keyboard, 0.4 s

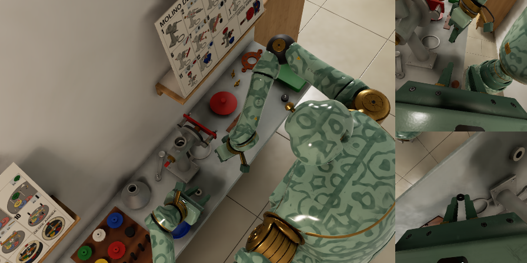R -2 1474 690, -29 95 13, -83 -18 -53, 17. L -82 1382 518, 50 61 62, 78 0 -63, 37. Base. Camera 2315, -6 88 47, 100 7 0

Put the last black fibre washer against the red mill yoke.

R> d9 r13 w26 k12 e5 j9 x17
